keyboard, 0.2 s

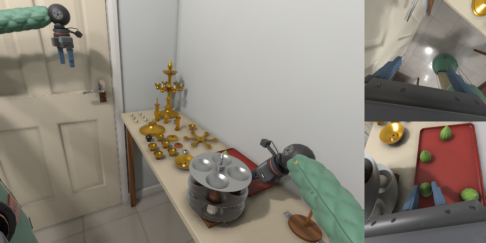R 279 477 595, -43 76 48, 74 0 67, 31. L -557 164 998, 0 100 0, 73 0 -68, 110. Base. Camera 521, 3 40 91, 100 -6 0

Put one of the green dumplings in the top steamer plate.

R> d1 r41 s2 x1
